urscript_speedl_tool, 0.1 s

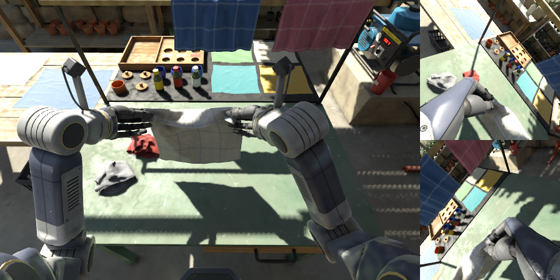R 56 383 383, -74 46 50, 67 50 54, 0, tips 15 42 124, 22 50 126, 6 47 125, -13 47 122, -28 49 109. L -161 384 383, 74 45 49, 67 -51 -54, 0, tips 14 -47 125, 22 -54 126, 3 -51 126, -13 -47 121, -28 -49 109. Base. Head 0 52. Camera 1495, 0 79 61, 100 0 0

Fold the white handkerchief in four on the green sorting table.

speedl(in_tool([-0.064, 0.010, -0.039, 0.00, -0.05, 0.06]), a=5) # right
rq_move(255) # right
set_thumb([0.000, 0.000, 0.000]) # right
set_index([0.000, 0.000, 0.000]) # right
set_middle([0.000, 0.000, 0.000]) # right
set_ring([0.000, 0.000, 0.000]) # right
set_little([0.000, 0.000, 0.000]) # right
speedl(in_tool([-0.062, 0.034, 0.014, 0.00, -0.04, -0.05]), a=5) # left
rq_move(255) # left
set_thumb([0.000, 0.000, 0.000]) # left
set_index([0.000, 0.000, 0.000]) # left
set_middle([0.000, 0.000, 0.000]) # left
set_ring([0.000, 0.000, 0.000]) # left
set_little([0.000, 0.000, 0.000]) # left
set_base([0.000, 0.000, 0.00])
set_head([0.00, 0.00])
